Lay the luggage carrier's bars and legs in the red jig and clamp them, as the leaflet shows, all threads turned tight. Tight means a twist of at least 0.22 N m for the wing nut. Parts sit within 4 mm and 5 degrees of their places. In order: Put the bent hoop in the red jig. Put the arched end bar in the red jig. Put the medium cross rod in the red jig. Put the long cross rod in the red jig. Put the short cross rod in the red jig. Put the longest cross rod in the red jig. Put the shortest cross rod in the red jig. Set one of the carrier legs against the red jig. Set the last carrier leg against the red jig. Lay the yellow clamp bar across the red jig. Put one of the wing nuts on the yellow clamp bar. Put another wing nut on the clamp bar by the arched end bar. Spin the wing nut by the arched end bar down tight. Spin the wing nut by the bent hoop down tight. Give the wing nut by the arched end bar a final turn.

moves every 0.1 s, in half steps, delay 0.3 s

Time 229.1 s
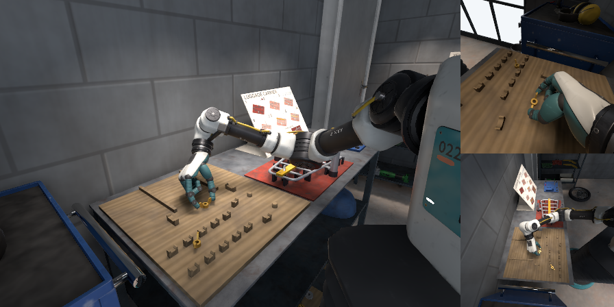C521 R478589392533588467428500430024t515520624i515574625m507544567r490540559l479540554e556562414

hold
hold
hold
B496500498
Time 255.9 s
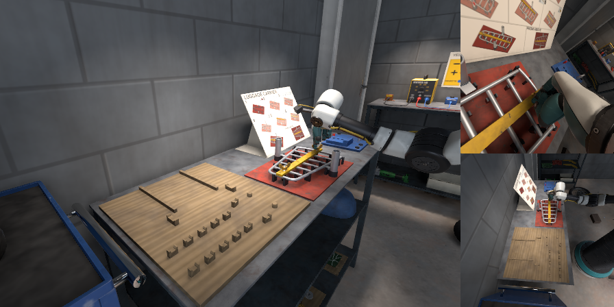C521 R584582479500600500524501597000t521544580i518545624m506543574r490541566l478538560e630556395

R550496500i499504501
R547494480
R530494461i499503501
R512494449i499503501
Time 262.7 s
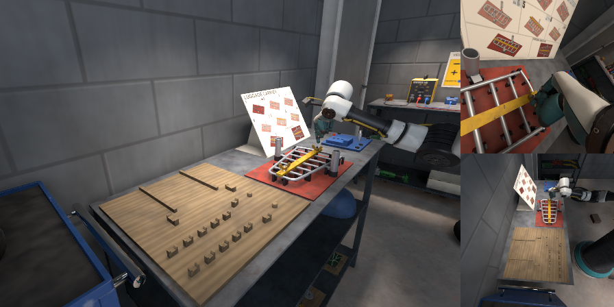C521 R585575475501600500501500600000t521544580i519541622m506543574r490541566l478538560e643556400

R450490454498458502500i499503501
R452490454500458502500
R452492454500458500500
R450494454500458500500
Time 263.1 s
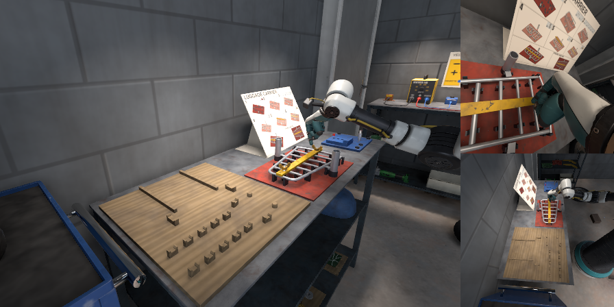C521 R575574466501600501473500596000t521544580i517546624m506543574r490541566l478538560e643557399

R450496454500458500500
R450498454500458500500
R452498454500458502500
R450500454500458502500
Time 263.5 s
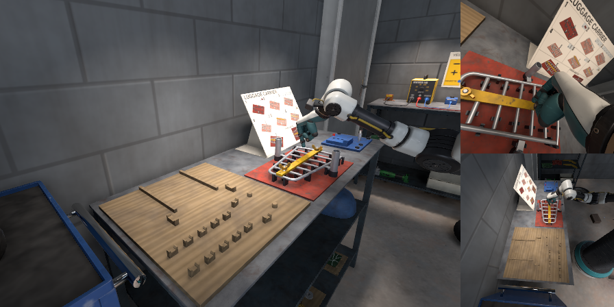C521 R566573458500600500447500585000t521544580i517548625m506543574r490541566l478538560e640559397

R450502454500458500500
R450504454498458500500
R450502454500458500500
R452502456500460500500
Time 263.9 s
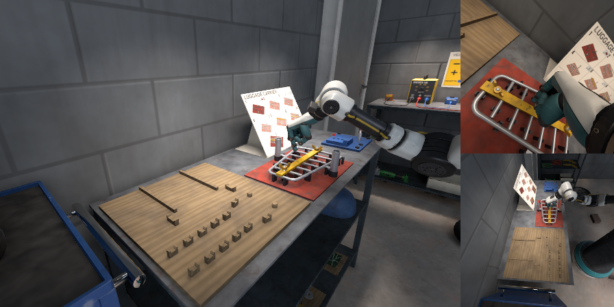C521 R556573449500600501426499567000t521544580i517548625m506543574r490541566l478538560e635561395

R452502454500460500500
R454504456500460502500
R462502464500468502500
R479500479500482500500
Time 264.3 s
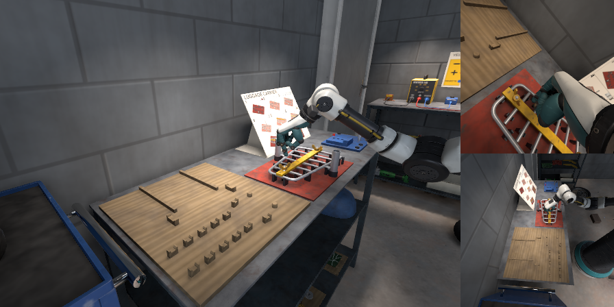C521 R545575441500600501410500543000t521544580i517548625m506543574r490541566l478538560e627562391

hold
hold
hold
hold
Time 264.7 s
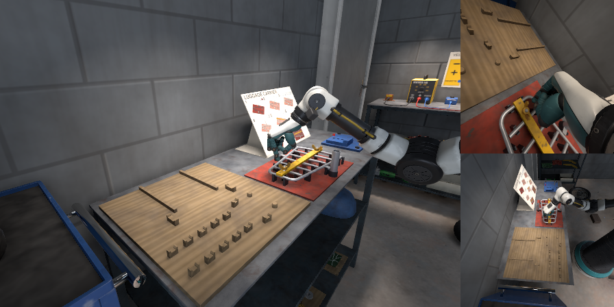C521 R538576435500600500403500524000t521544580i517548625m506543574r490541566l478538560e620561388

R519504477500500502500
R534514458
R532528460
R513532481
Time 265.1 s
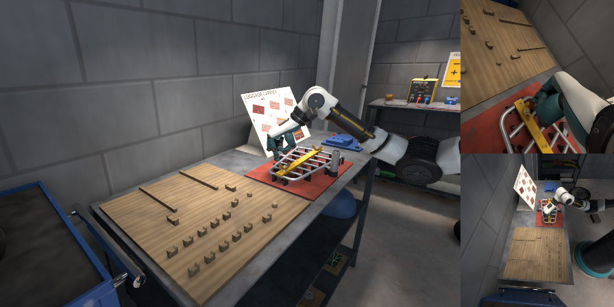C521 R538576434500600500403500523000t521544580i517548625m506543574r490541566l478538560e620561388

R488524507
R475510523
R480496535
R496496542
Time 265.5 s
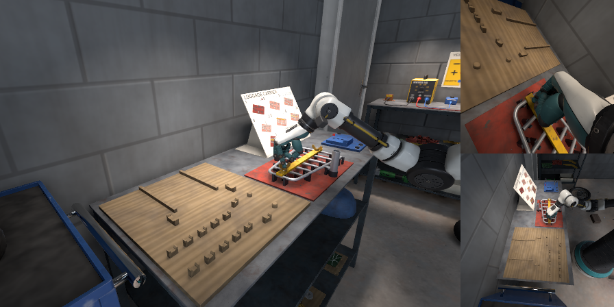C521 R542581429499600501403499523000t521544580i517548625m506543574r490541566l478538560e629566388

R520494541
R537496530
R547496510i500501500
R548496490
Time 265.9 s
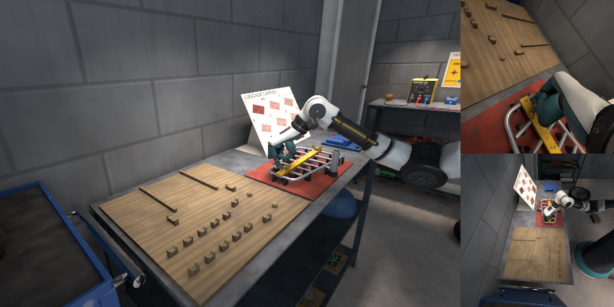C521 R539583435500600500403500522000t521544580i517546624m506543574r490541566l478538560e623564388

R537496468
R522496455i501494498
R500496450i501495499
R480496453i501495499
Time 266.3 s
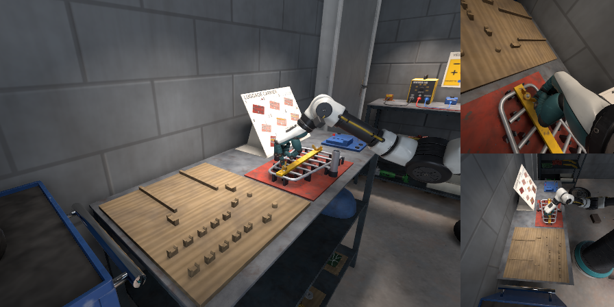C521 R545583439499600500403499523000t521544580i517551625m506543574r490541566l478538560e632563392

R463498470i501496499
R453498486
R457498512
R467498530
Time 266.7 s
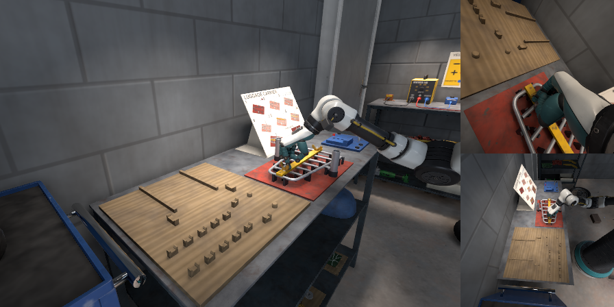C521 R548583432499600501403499523000t521544580i517550625m506543574r490541566l478538560e636566392

R488498543
R510496542i499503501
R532496533i499504501
R545496520i499503501
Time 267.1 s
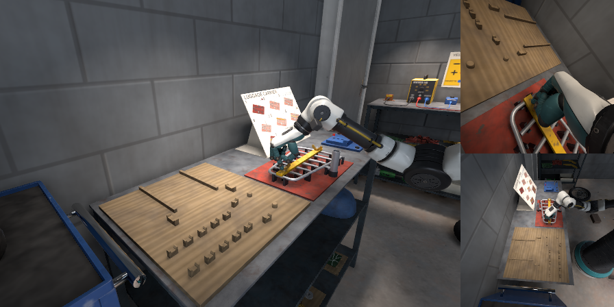C521 R539583432500600500403500523000t521544580i518544623m506543574r490541566l478538560e624565387

R548496498
R543496478i499502501
R528496459i500499500
R510498451
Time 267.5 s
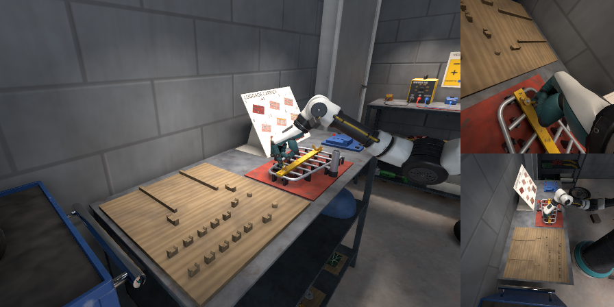C521 R542583438499600500403500522000t521544580i517548624m506543574r490541566l478538560e628563391

R486498453i500496499
R466498462
R455496480i500497499
R454498500i499500500
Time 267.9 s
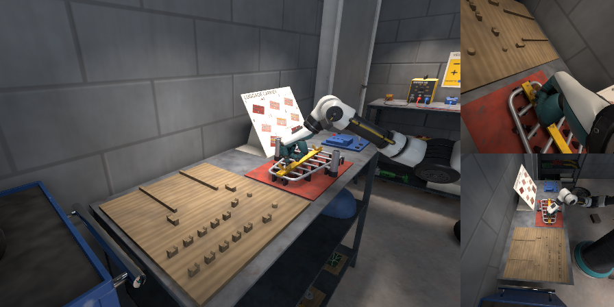C521 R549583434499600501403499523000t521544580i517551625m506543574r490541566l478538560e638565393

R463498524i499501500
R480498537
R502496544i499504501
R524496539i499503501
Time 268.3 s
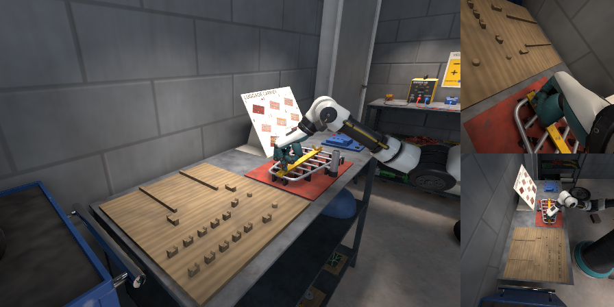C521 R543583429500600500403500523000t521544580i518545624m506543574r490541566l478538560e628567388

R539494526
R548496508i499502501
R545496484
R536496464
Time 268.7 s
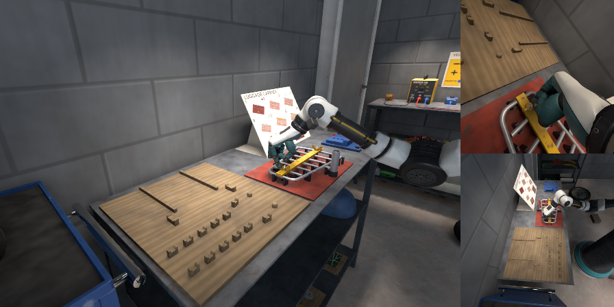C521 R540583437500600500403500522000t521544580i517547624m506543574r490541566l478538560e624563389

R516498451i500498499
R496498450i500497499
R474498457i500496499
R459498474
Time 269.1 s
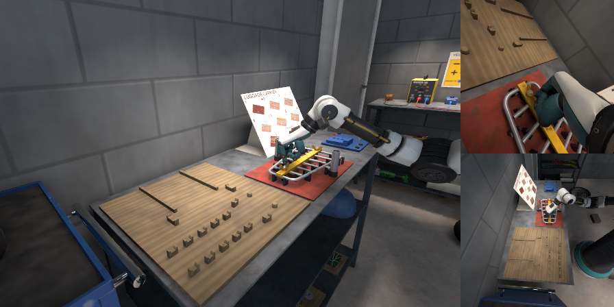C521 R547583437499600501403499523000t521544580i516553626m506543574r490541566l478538560e636564393

R454498496
R457498516
R474498533i499504501
R492498540i499505502
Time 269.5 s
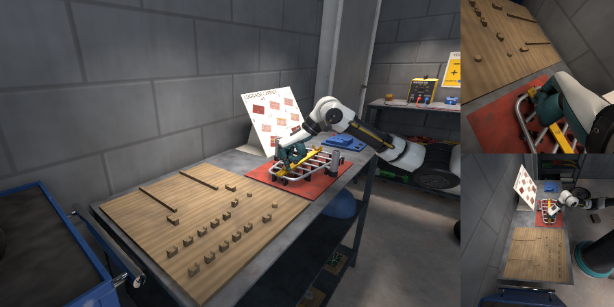C521 R545583429499600500403499523000t521544580i518545624m506543574r490541566l478538560e633567390

R518496541i499504501
R536494532i499502501
R547494514i500501500
R548496492i500498499
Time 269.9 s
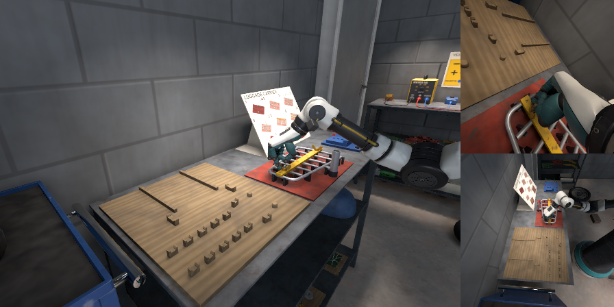C521 R538584434500600500403500522000t521544580i518546624m506543574r490541566l478538560e623564387

R539496470i500498499
R524496457i500501500
R502496450
R482496453
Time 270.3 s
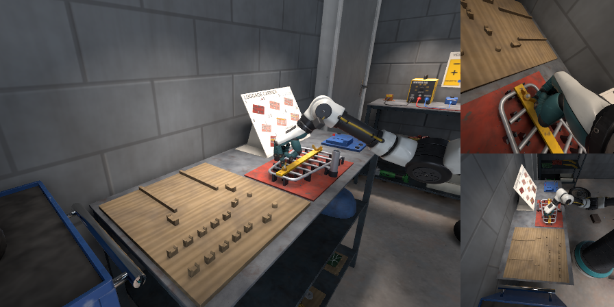C521 R546583438499600500403499523000t521544580i517549625m506543574r490541566l478538560e632563392

R464498468i499503501
R455496488i499503501
R460498506
R471496513i499504501
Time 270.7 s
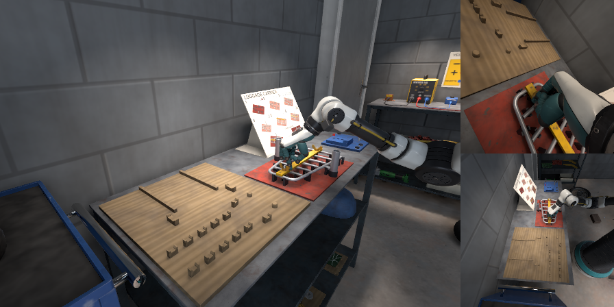C521 R547583431500600501403499523000t521544580i517546624m506543574r490541566l478538560e636566392

R487496513
hold
Ri499502501
Ri499503501
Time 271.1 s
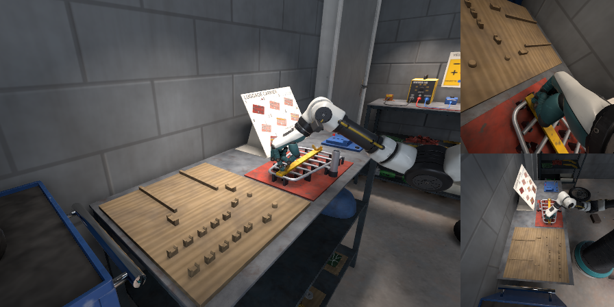C521 R540584431500600500403500523000t521544580i518546624m506543574r490541566l478538560e626566387

Ri499500500
R502488496i500501500
R504474494i499502500
R504456492i500499500
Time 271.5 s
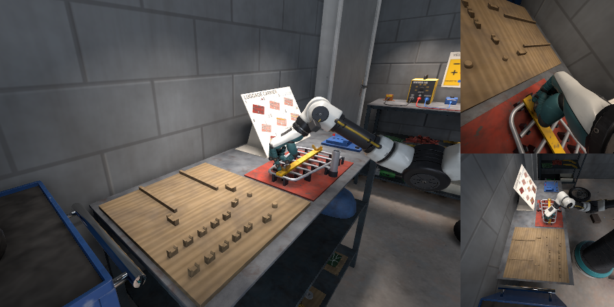C521 R539583432499600500403499522000t521544580i517549625m506543574r490541566l478538560e625566387

R504442492i500501501
R504444496i500498500
R504468496i500497499
hold
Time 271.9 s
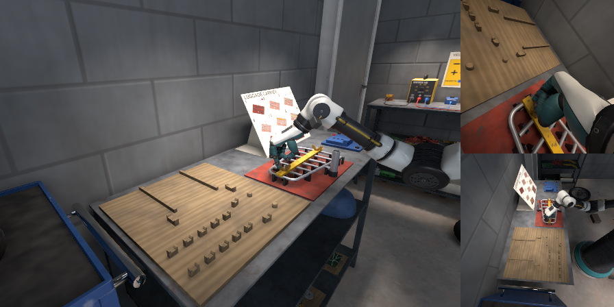C521 R539580431500600500403500522000t521544580i516552626m506543574r490541566l478538560e625565388

hold
hold
hold
hold
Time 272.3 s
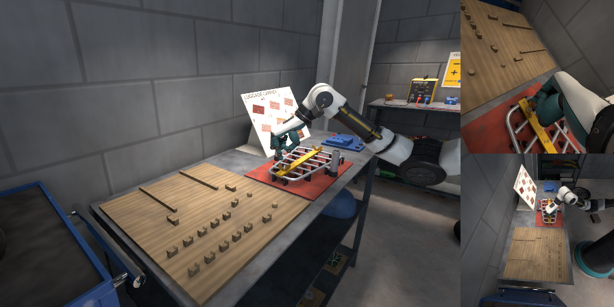C521 R540573431499600500403499523000t521544580i517549625m506543574r490541566l478538560e623562389

B498499502
B496496505
B493493509
B489490512
B486488516
B483484519
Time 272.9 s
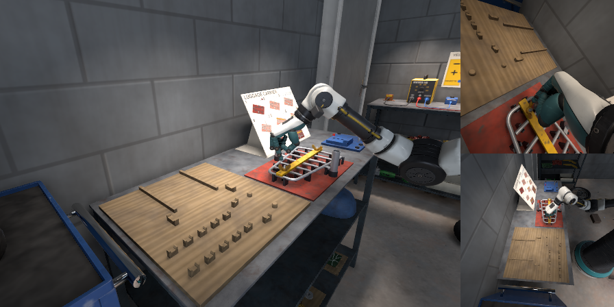C521 R539574430500600500402500522000t521544580i517548625m506543574r490541566l478538560e623562389

B481482523
B478479526
B475477529
B473474532
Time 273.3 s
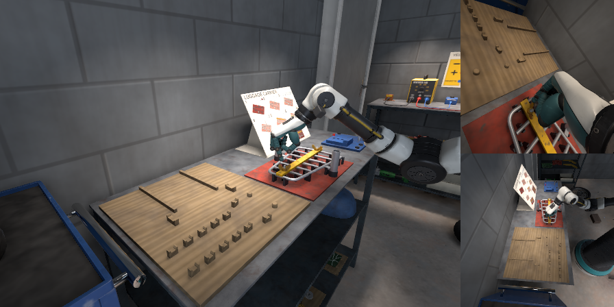C521 R540573429500600500402499518000t521544580i517548625m506543574r490541566l478538560e625562391

B471472535
B469470537
B467469539
B465467541
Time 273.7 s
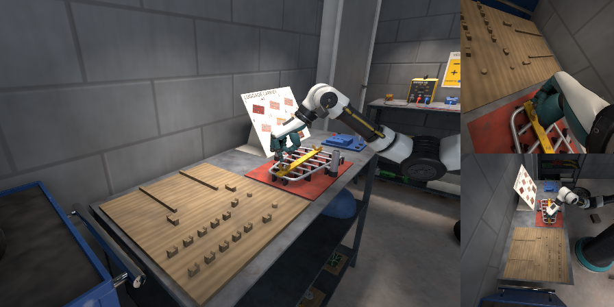C521 R539573426500600500400500510000t521544580i517548625m506543574r490541566l478538560e628562395

B464465543
B463464545
B463463545
B462462546
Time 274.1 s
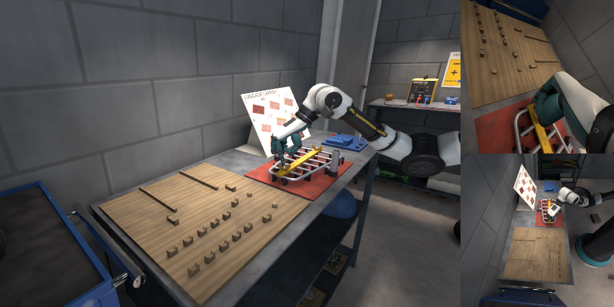C521 R540574423500600500400500500000t521544580i517548625m506543574r490541566l478538560e631562401

B461461547
B461462547
B460462548
B461463547
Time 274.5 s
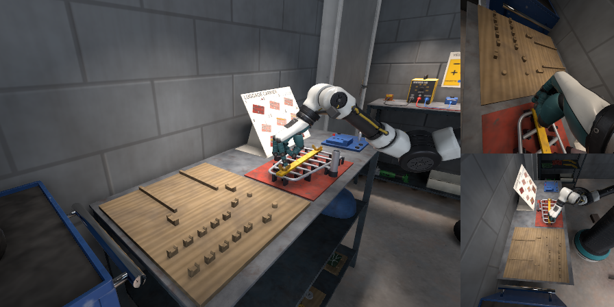C521 R540573418500600500401500485000t521544580i517548625m506543574r490541566l478538560e633562409

B462463546
B463463545
B463464544
B464465543
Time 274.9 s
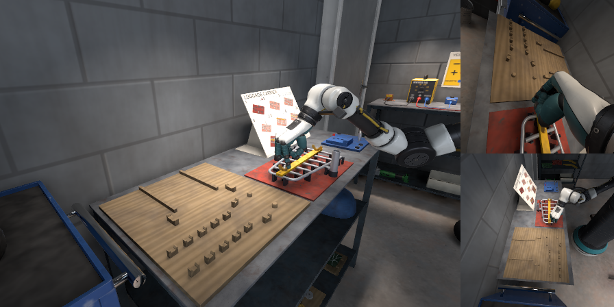C521 R542573413499600500404499472000t521544580i517548625m506543574r490541566l478538560e635562417

B467468540
B468469538
B470471536
B472473533
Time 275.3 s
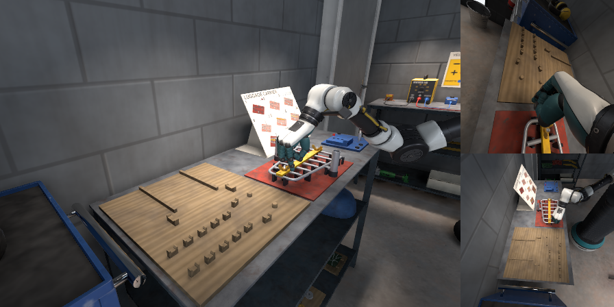C521 R543574410500600500408500461000t521544580i517548625m506543574r490541566l478538560e636562425

B474476531
B476478528
B479480525
B482483521
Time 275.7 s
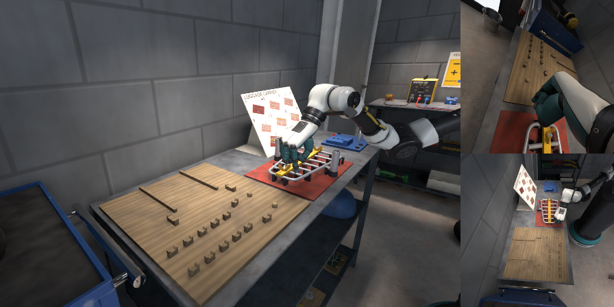C521 R546574406500600500413500451000t521544580i517548625m506543574r490541566l478538560e635562431

B485486518
B488488515
B490491511
B493494507
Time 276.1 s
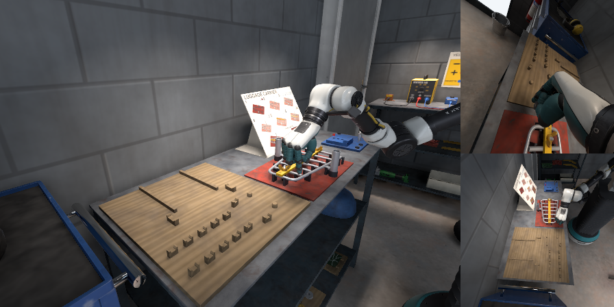C521 R547573404499600500416499445000t521544580i517548625m506543574r490541566l478538560e635562436

B497497504
hold
hold
hold
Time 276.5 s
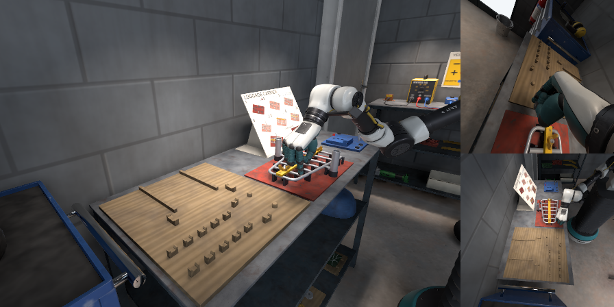C521 R548574404500600500419500442000t521544580i517548625m506543574r490541566l478538560e635562438

hold
hold
hold
hold
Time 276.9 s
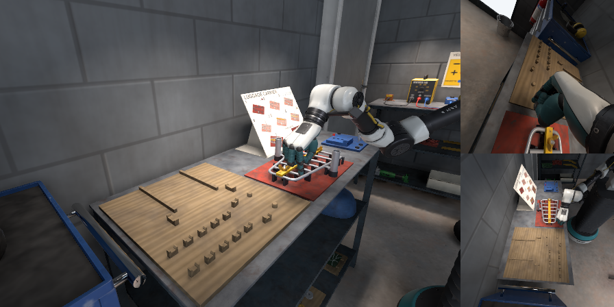C521 R548574403500600500419500441000t521544580i517548625m506543574r490541566l478538560e634562438

hold
Rt500500504i499505501
Rt499496522i498521504
Rt496476541i497541503
Rt495452539i499549499l501500500
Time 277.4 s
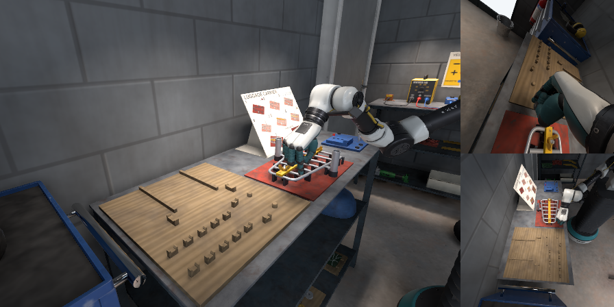C521 R548574403500600500419499441000t521544580i517548625m506543574r490541566l478538560e634562438

Rt496448522i500538495
Rt498466504
Rt499485498
Rt499495498
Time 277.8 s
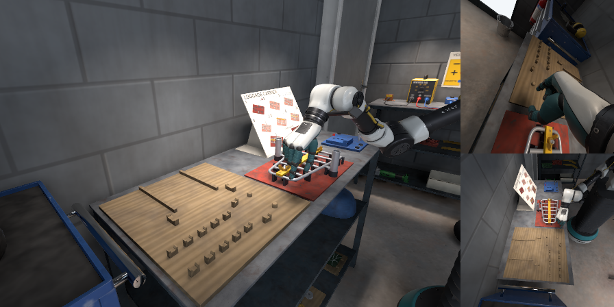C521 R548574403500600500419499441039t517513624i515592627m506543574r490541566l478538560e634562438

hold
hold
hold
hold
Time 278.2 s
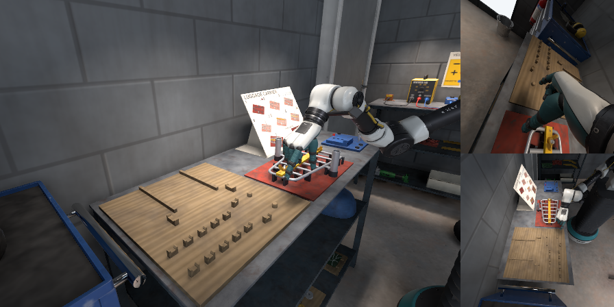C521 R548574403500600500419499441071t515488623i515605623m506543574r490541566l478538560e634562438

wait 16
R498496540500492500500t500508502i500493502
R492496578500482500500t500515502i500481502
R487498609500478500500
R487500607500476500500i500487500
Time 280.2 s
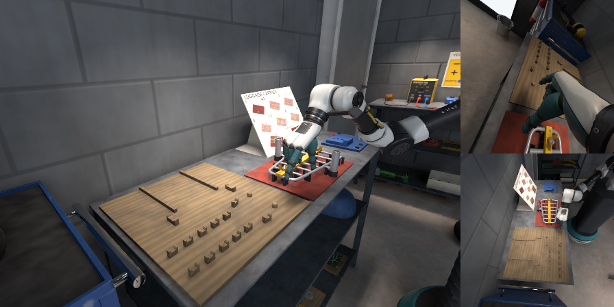C521 R548574403500600500419499441071t515488622i515605623m506543574r490541566l478538560e634562438

R487504603500478500500i500489500
R488504593500480500500t500502499i500488500
R495502560500486500500t500501498i500488500
R499500528t500507499i500488500
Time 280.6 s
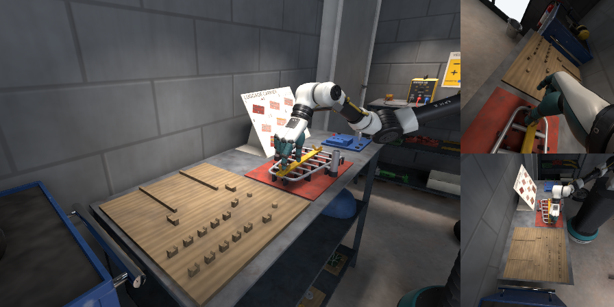C521 R545574420500600500427500431048t515502626i515587625m506543574r490541566l478538560e634555452

Rt500509500i500489500
Rt500510500i500495500
R504494500t500511500i500495500
Rt500511500
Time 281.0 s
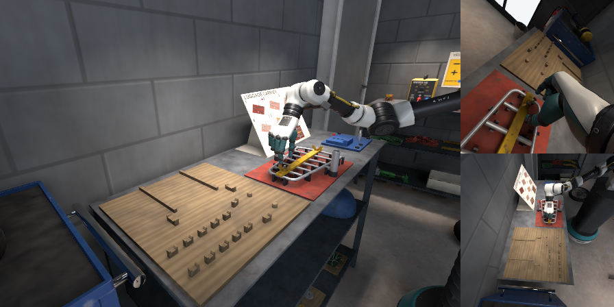C521 R543576434500600500435500424034t515508625i515571626m506543574r490541566l478538560e634550456

Rt500511500
Rt500501499i500497499l501501499
Rt501505499i501493498m500500498r500500498l501501498
Rt500501500i500499500m500501500r500499500l501500500
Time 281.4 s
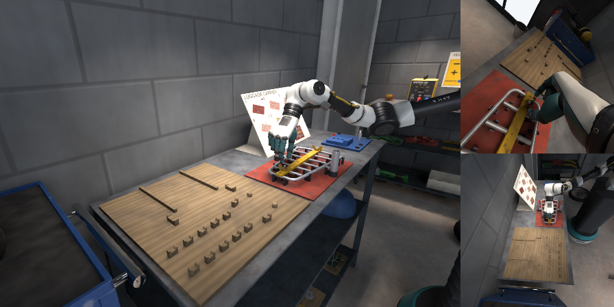C521 R543575434500600500435500424019t515521625i515565626m506543574r490541566l478538560e634550456

Rt500507499i500496499m500500499r500500499l500500499
Rt500507499i500497499m500500497r500500497l500500497
Rt500501500i500502500m500500501r500500501l500500501
Rt500502500i500499500m500500501r501500500l501500500
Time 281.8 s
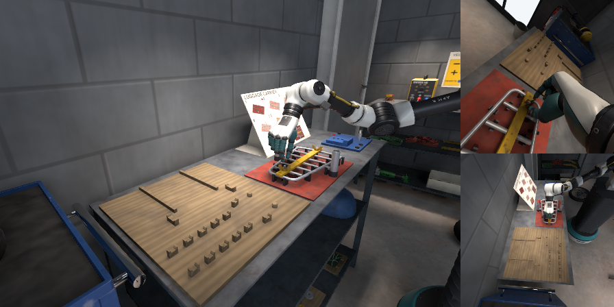C521 R543575434500600500435500424012t515525624i516561624m506543573r490540565l479539559e634550456

Rt500498501i499504501m500500503r500500502l500500502
Rt500504499i500498499m500500499r500500499l500500499
R504498500t500500501i499504501m500500501r500500501l500500501
R504512498500502500500r500500501
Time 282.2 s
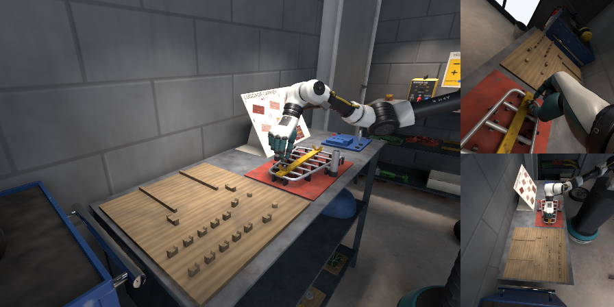C521 R543575434500600500435500424008t515529624i516561624m506544573r490540565l479539559e634550456

R506526498500506500500
R506534498500512500500
R504528500500520500500
R504516500500530500500
R504504500500536502500
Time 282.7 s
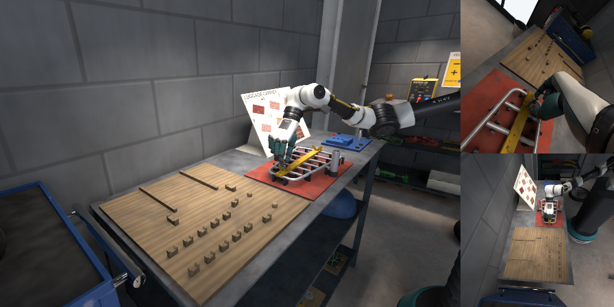C521 R543579433500600500433500426010t515529625i515564625m506544575r490540566l479539560e634551456

R504498500500540502500
R504496500500542500500
R502496500500542500500
R502496500500542500500
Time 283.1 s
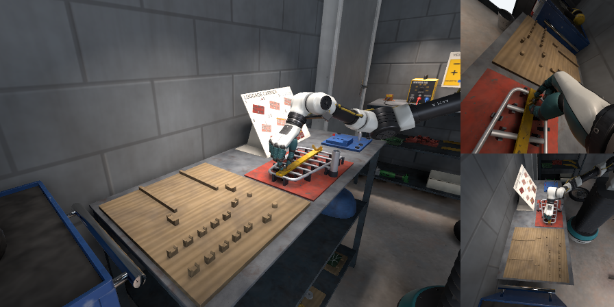C521 R543583433500600500419500441010t515529625i515564626m506544575r490540566l479539560e638554460

R504496500502542500500
R504496500502542500500t501501499
R504496500500542500500t502501499
R502496500500542500500
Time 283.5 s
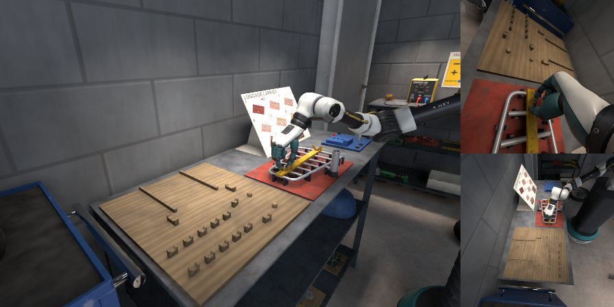C521 R543583433500600500406500466011t514528625i515564626m506544575r490540566l479539560e640558461

R504496500500542500500
R504496500502542500500
R504496500502542500500
R502496500502542500500i500500499
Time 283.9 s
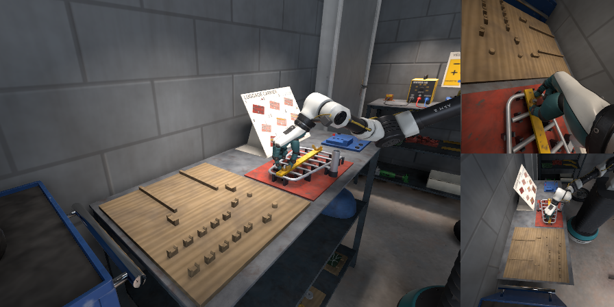C521 R543583433500600500400500494011t514528624i515565626m506544575r490540566l479539560e641561457

R504496500500542500500t503501500
R504496500500542500500t503502500
R504496500500542500500t502503500i500498500m500500499
R502494500502542500500t502507499i500493499m500500497r500500497l500501498
